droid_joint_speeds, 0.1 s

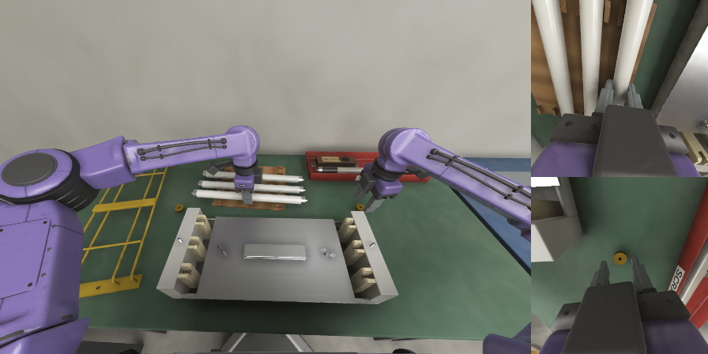R joints 106 70 83 112 -44 -116 -16, 460 -306 42, 0 0 -100, 99 12 1, 42. L joints 109 26 76 96 -43 -100 2, 491 54 30, 0 0 -100, -100 8 0, 25. Torso joints 626. Base. Head 0 46. Camera 131 0 489, 70 0 -72, 0 -100 0

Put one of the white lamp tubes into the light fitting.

[0.00, 0.00, 0.00, -0.01, 0.00, 0.00, 0.00, 0.56, 0.28, -0.01, 0.17, 0.07, 0.43, -0.34, 0.27, 1.00, 0.000, 0.000, 0.000, 0.00, 0.00, 0.00]
